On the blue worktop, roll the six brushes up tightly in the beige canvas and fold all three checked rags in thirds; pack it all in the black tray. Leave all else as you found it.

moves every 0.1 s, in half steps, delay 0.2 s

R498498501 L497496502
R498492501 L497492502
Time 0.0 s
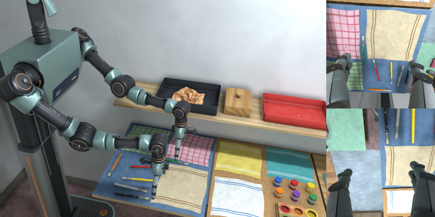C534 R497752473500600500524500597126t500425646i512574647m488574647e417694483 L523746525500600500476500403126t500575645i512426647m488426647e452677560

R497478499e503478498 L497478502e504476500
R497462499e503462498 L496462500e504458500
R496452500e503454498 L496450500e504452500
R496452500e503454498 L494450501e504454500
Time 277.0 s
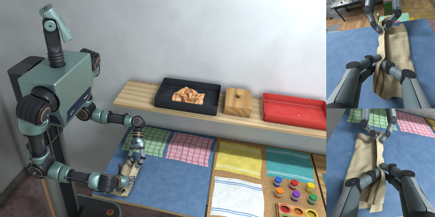C534 R461784505532566568595478477000t500494644i512506645m488506646e366739485 L468784532497567426405522523000t500506643i512494645m488494645e393739594

R512500497500500504500 L512500497503500505500
R514500496502500503500 L512500497503500505500
R514502496503500505500 L514500496500500504500
R514502496501500506500 L515502498500500504500
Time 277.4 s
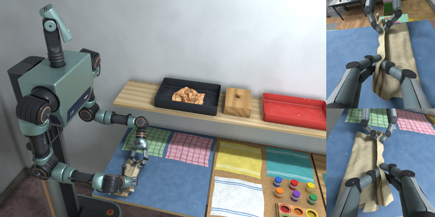C534 R464784504529567568596482477000t500494644i512506645m488506646e371740484 L471784531494567426404518524000t500506643i512494645m488494645e398739593

R514502496500500504500 L515504498500500504500
R514502496500500504500 L514502496500500504500
R514504496501500506500 L514502496503500505500
R514504496501500506500 L514504496503500505500
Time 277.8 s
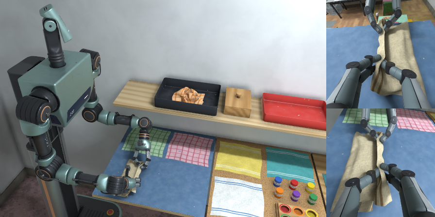C534 R468785504527567569596486477000t500494644i512506645m488506646e376740483 L475785530492567427404514524000t500506643i512494645m488494645e403740592

R513504495500500504500 L514504496500500504500
R514504496500500504500 L514504496500500504500
R508502498 L509502499502500503500
L503500501
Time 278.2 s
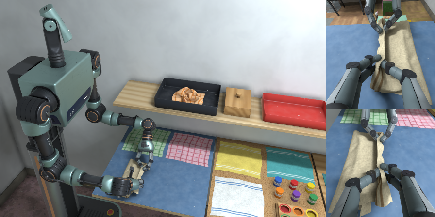C534 R471786503524568569597490477000t500494644i512506645m488506646e381740481 L478787529489568427403510524000t500506643i512494645m488494645e408740591

R498498501
hold
hold
hold
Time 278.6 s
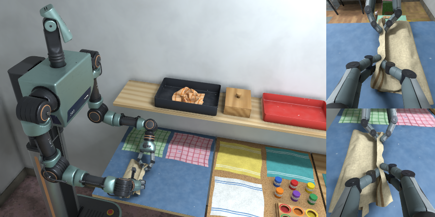C534 R472787503523568569597491477000t500494644i512506645m488506646e382740481 L479787529488568428403508524000t500506643i512494645m488494645e409740591

R496492500502500499500 L496492500497500499500
R491484501503500498500 L492484502
R488480503502500496500 L488480503496500498500
R486482504504500495500 L486480504494500497500
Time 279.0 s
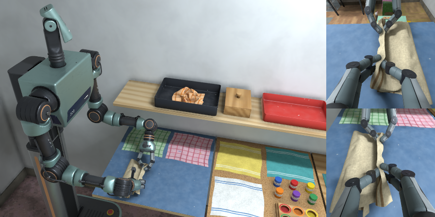C534 R471785503523567570597491476000t500494644i512506645m488506646e381740481 L479786529488568427403509524000t500506643i512494645m488494645e408740591

R486482504504500495500 L484482505494500497500
R485482502504500495500 L484482505495502499500
R483482503504498495500 L484482505495502499500
R481482504504498495500 L484482505494500497500
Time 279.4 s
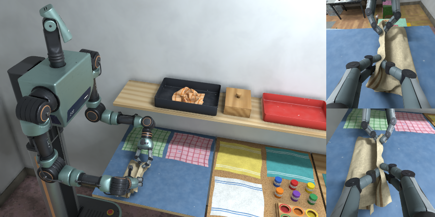C534 R469782503526564572596488476000t500494644i512506645m488506646e377740481 L476782530489565424404512524000t500506643i512494645m488494645e405740593

R481480504505498493500 L481480504491500496500
R480478505507500492500 L478480506491502496500
R475480505507500492500 L476480507491502496500
R473480506507498492500 L474480508489502497500
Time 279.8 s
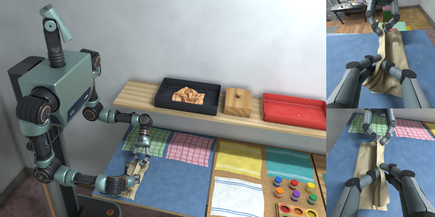C534 R465777504528560575596484477000t500494644i512506645m488506646e371740480 L472778531490561421404516524000t500506643i512494645m488494645e400740596

R473480506508498491500 L474480508488502495500
R471482505508498491500 L472482507490502494500
R471484505507498492500 L470484508490502494500
R471488505504498491500 L470486508492502493500
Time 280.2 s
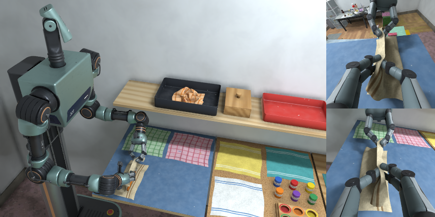C534 R459773506531554578595479477000t500494644i512506645m488506646e364739478 L466774532491555417405521524000t500506643i512494645m488494645e395739601

R470492508502498492500 L470492508494500494500
R470494508502500492500 L472494507494500494500
R471496505501500490500i500494498 L472496507493502492500
R471496505499498491500 L470496508495502491500
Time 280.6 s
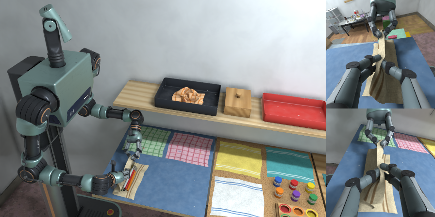C534 R453771507534550580594474477000t500494644i512506645m488506646e356737478 L460772534493550414406526523000t500506643i512494645m488494645e388737605

R470496508499498491500 L470496508496500493500
R470496508501500490500t500508497 L470496508496500493500
R469496506499500491500 L470498508497500490500
R469498506499500491500 L467498507497502490500
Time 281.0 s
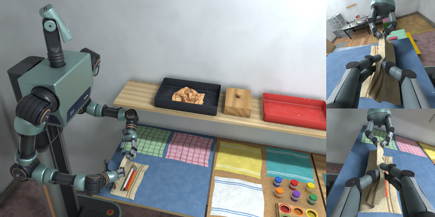C534 R447771509537548580592467477000t500494644i512506646m488506646e348735479 L454771535496548412408533522000t500506643i512494645m488494645e381735608

R469498506498500489500i500493497m500493497 L467498507497502490500
R469500506498500489500 L472498507497500490500
R481500504 L482498506
hold
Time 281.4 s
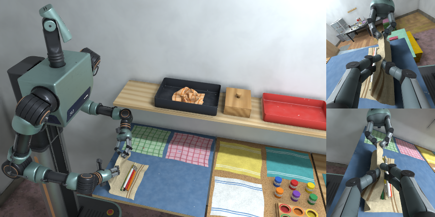C534 R440771510540546579589460478000t500494644i512506646m488506646e340731480 L448771537499546411411540522000t500506643i512494645m488494645e373732610

Rt500508496
hold
L500500500
R498498501
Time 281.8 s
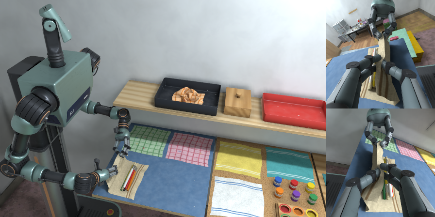C534 R440771510541546579589459478000t500494644i512506646m488506646e340731480 L447771537499546411411540522000t500506643i512494645m488494645e372731611

hold
hold
hold
hold
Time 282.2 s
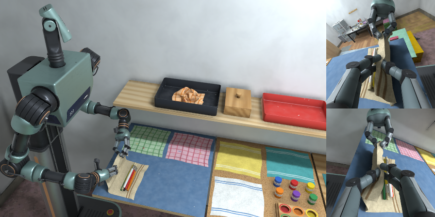C534 R440771510541546579589460478000t500494644i512506646m488506646e340731480 L447771537499546411411540522000t500506643i512494645m488494645e372731611

hold
hold
R488504503498500492500 L488504503499500494500
R475508505495500487500 L476508507498500485500
R469510506494500485500 L470510508497500483500
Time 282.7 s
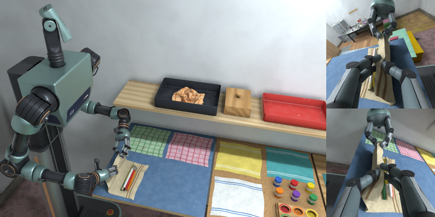C534 R440771510541545579588459478000t500494644i512506646m488506646e338730480 L447771537499546411411541522000t500506643i512494645m488494645e371731611

R469510506495500484500 L468510509497500483500
R472512507495500484500 L472512507498498485500
R473514506495500484500 L473514506498498485500
R475516505495502484500 L473516506495500484500
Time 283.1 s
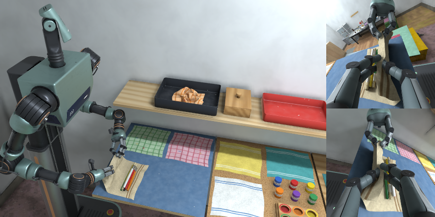C534 R433773512546543577583448480000t500494644i512506646m488506646e331726482 L440773539505544410417552521000t500506643i512494645m488494645e363726612

R475516505496502486500 L476516507495500484500
R476516507496500486500 L476516507497500483500
R476520507494500485500 L476518507497500483500
R475522505493502483500 L476522507497498483500
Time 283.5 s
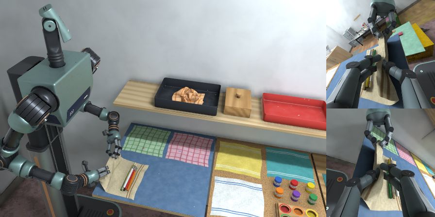C534 R428777513551540576576438481000t500494644i512506646m488506646e326722484 L435777540511540409424562519000t500506643i512494645m488494645e358722613

R475524505494502482500 L476524507497498483500
R478524506495500484500 L477524504497500483500
R478524506495500484500 L478524506498500485500
R481524504496500486500 L480524505496500486500
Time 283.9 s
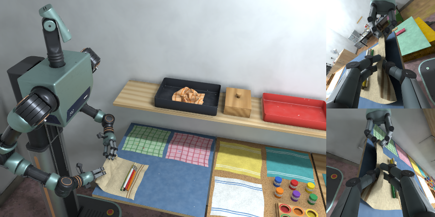C534 R423782514557537574568428483000t500494644i512506646m488506646e323719486 L430782541516537408432572517000t500506643i512494645m488494645e354719613

R483524503496502486500 L484524505496500486500
R488520503496500489500 L489520504497500488500
R488518503497500490500 L489518504498500489500
R489518502497500490500 L490518503499500491500
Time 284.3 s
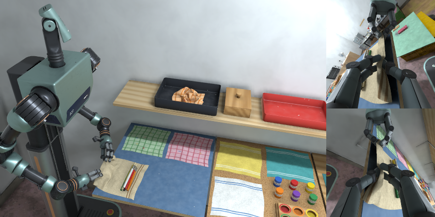C534 R419787515561532572559421485000t500494644i512506646m488506646e323719488 L426787542520532408441579515000t500506643i512494645m488494645e354719612

R489518502498500492500 L490518503498500492500
R492516502499500491500 L492516502498500492500
R494514501498500492500 L494514501498500492500i500504498
R497510499t500505498i500496498m500496498 L497510502t500497499i500502499m500502499
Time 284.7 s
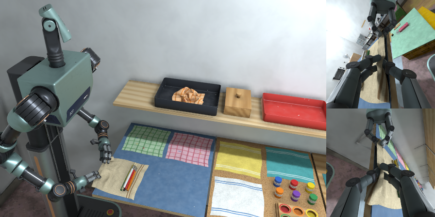C534 R416791516563529572554417487000t500494644i512506646m488506646e323720488 L423791543523529407446583513000t500506643i512494645m488494645e354719611

R500504500500500500500t500499500i500501500m500501500 L498504501t500502501i500499501m500498501
Rt500495502i500504501m500504501 Lt500505502i500496501m500496501
Rt500494502i500505501m500505501 Lt500506502i500496501m500496501
Rt500495501 Lm500497501
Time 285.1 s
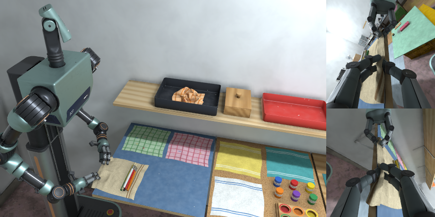C534 R416792516564528572551415487000t500494644i512507646m488507646e324720488 L423792543523528407449585513000t500507644i512493646m488493645e355720611

Ri500502500m500502500 Lt500502501
R500500500
Rt500497500i500503500m500503500 Lt500503500i500497500m500497500
L500500500
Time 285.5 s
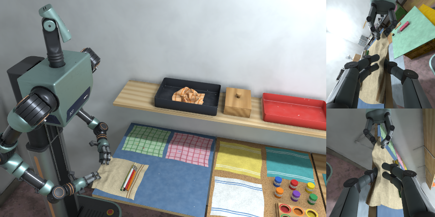C534 R416792516564528572551415487005t500488646i512511647m488511647e324720488 L423792543523528407449585513005t500512646i512490646m488490646e355720611

R500500500i500502500m500502500 Lt500502500
hold
Rt500497500i500503500m500503500 L500500500t500503500i500497500m500497500
R500500500
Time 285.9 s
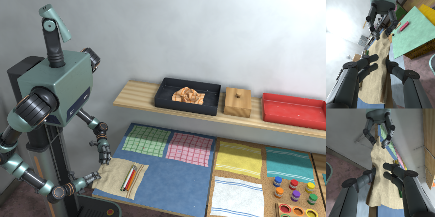C534 R416792516564528572552415487011t500485646i512513647m488513647e324720488 L423792543523528407449585513010t500515646i512487646m488487646e355720611

R498500501t500497500i500504500m500504500 L498500501t500504500i500496500m500496500
R494498501t500496500i500504500m500504500 L496498500501500502500t500504500i500495500m500495500
R492496502501500502500i500504500 L492498502t500504500
R488496503500500504500t500494500i500506500m500506500 L488496503502498503500t500505500i500494500m500494500
R486496504500502507500t500497500i500503500m500504500 L486496504501498506500i500496500
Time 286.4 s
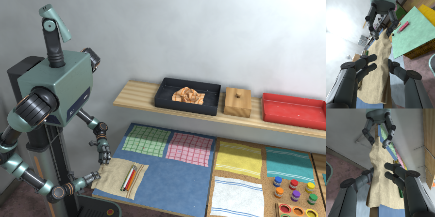C534 R415792517564528572552415487019t500481646i512517647m488517647e323719488 L422792543523529407448584513020t500519646i512482646m488482646e354719611

R488494503501502509500t500496500i500505500m500505500 L488494503502498508500t500504500i500496500m500495500
R492492502502502508500t500497500i500503500 L492492502503498510500m500497500
R498490501501502509500 L497490499503498510500
R500486500502502511500 L500486500503498510500
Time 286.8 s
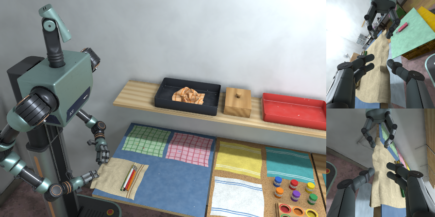C534 R412791517563531571556418486029t500477646i512522647m488523647e320717489 L419792544523531408444582514030t500524646i512477646m488477646e351717612

R502480499502502515500 L502480499504498511500
R502478499502502515500 L502478499506498515500
R503474501503502517500 L503474498507498517500
R504472500503502517500 L504472500506498515500
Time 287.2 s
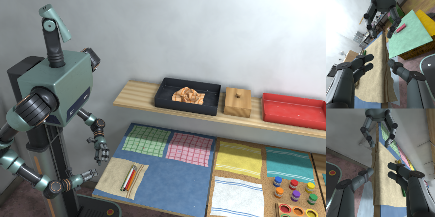C534 R411788517561537570563424485032t500475646i512524647m488524647e318714490 L418788544522536409437576515032t500525646i512476646m488476646e348714612

R504480500502502511500 L503482501503498510500
L502492499
L502498499
R502500499
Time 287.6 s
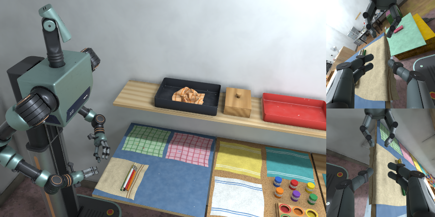C534 R412784517558541570570431483032t500475646i512524647m488524647e316712490 L419784544520542411430569517032t500525646i512476646m488476646e346712612

hold
hold
R503500501 L502500499
R504500500 L503500498
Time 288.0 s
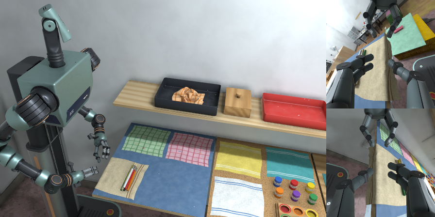C534 R412784517558541570570431483032t500475646i512524647m488524647e316712490 L419784544520541411430569517032t500525646i512476646m488476646e346712612

hold
hold
hold
R500500500
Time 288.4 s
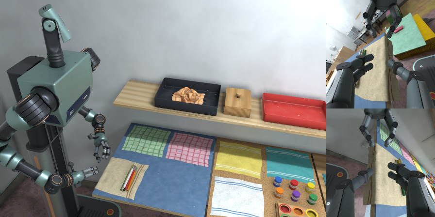C534 R412784517558541570570430483032t500475646i512524647m488524647e317712490 L419784544520541411430570517032t500525646i512476646m488476646e347712612

hold
hold
hold
hold
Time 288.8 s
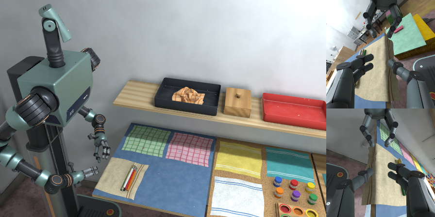C534 R412784517558541570570430483032t500475646i512524647m488524647e316712490 L419784544520541411430570517032t500525646i512476646m488476646e347712612

hold
hold
hold
R514492496501500506500t500502500i500498500m500498500 L515492498501500506500t500498500i500501500m500501500
